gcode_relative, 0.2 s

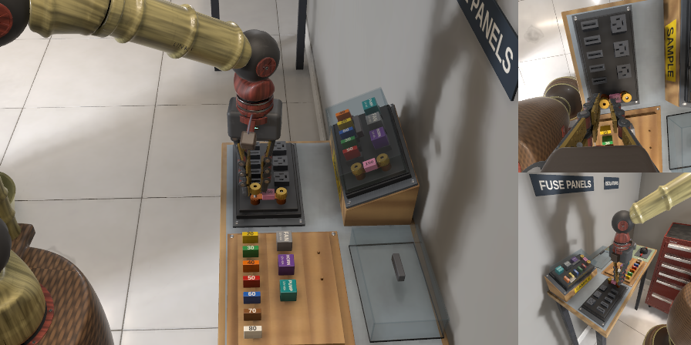R 448 284 67, 0 0 -100, 100 2 0, 19. Camera 548 -599 906, -8 73 -68, 99 10 0

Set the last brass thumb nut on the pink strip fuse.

G91 G1 X0.1 Y-0.1 Z-3.4 A0.0 B0.0 C-0.2 S0.3
